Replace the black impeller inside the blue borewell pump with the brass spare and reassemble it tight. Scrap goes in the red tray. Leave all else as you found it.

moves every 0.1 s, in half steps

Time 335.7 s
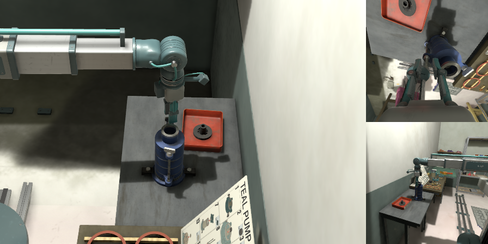C548 R501771507500600500536500407026e476714505

R500488500500412500500
R500496500500388500500
R500498500500376500500
R500500500500372500500
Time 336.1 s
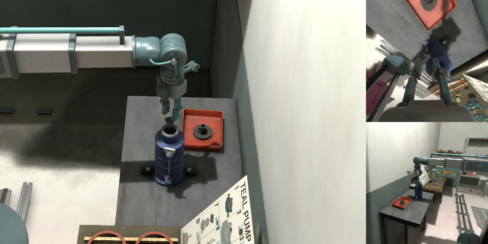C548 R501770507500600500577500436026e476713505

R500500500500370500500
R500500500500370500500
R502500501500370500500
R502500501500372500500
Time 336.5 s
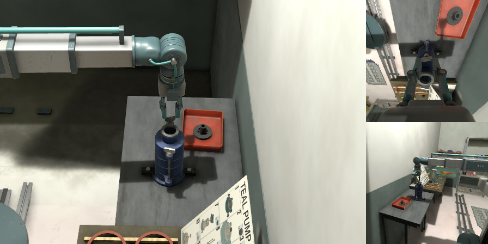C548 R501770507500600500598500520026e476713505

R500500500500372500500
R500500500500372500500
R500500500500370500500
R500500500500370500500
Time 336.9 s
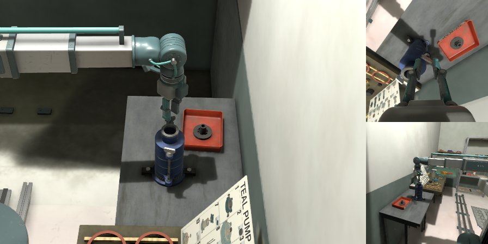C548 R501770507500600500563500577026e476713505

R500500500500370500500
R500500500500372500500
R500500500500372500500
R500500500500372500500
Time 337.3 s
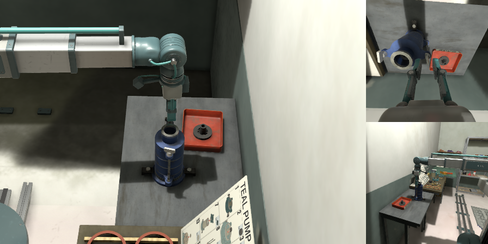C548 R501770507500600500480500598026e476713505

R500500500500370500500
R500500500500370500500
R500500500498370499500
R500500500498372499500
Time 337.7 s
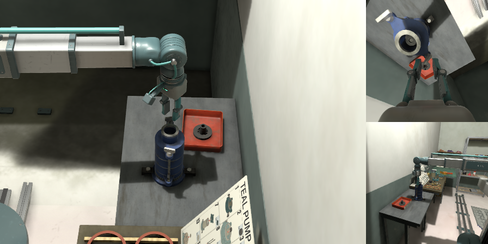C548 R501770507500600500422500562026e476713505

R500500500500372500500
R500500500500372500500
R500500500500370500500
R500500500500370500500
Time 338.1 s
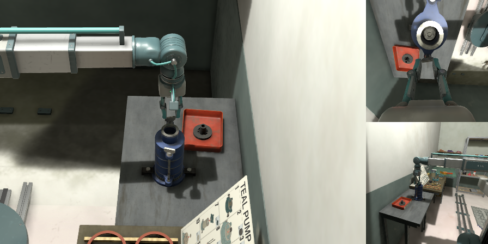C548 R501770507500600500402500479026e476713505

R500500500500370500500
R500500500500372500500
R500500500500372500500
R500504500500386500500
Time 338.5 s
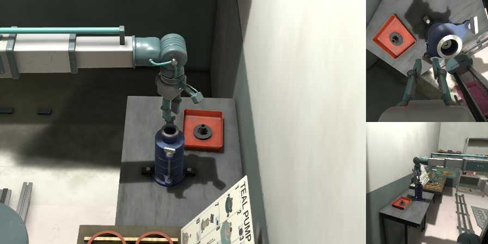C548 R501770507500600500446500416026e476713505

R500514500500412500500
R500522500500440500500
R500526500500460500500
R500522500500476500500
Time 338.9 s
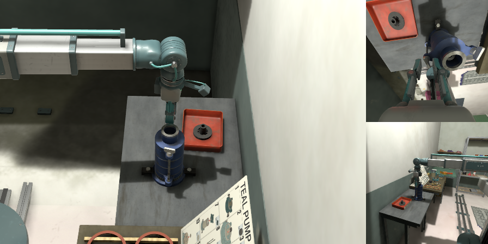C548 R501772507500600500485500401026e476715505

R500514500500488500500
hold
hold
R500498500500500500474
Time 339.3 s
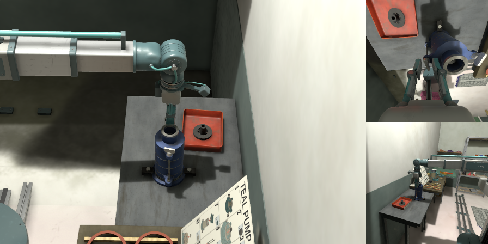C548 R501775507500600500493500400026e476717505

hold
hold
hold
hold
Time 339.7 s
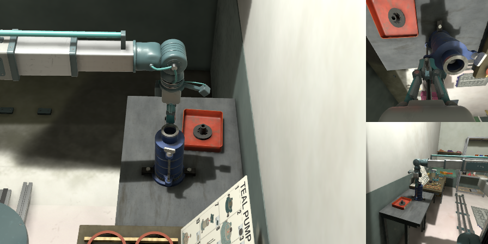C548 R501775507500600500493500400005e476717505

hold
hold
hold
R500500500500514500500
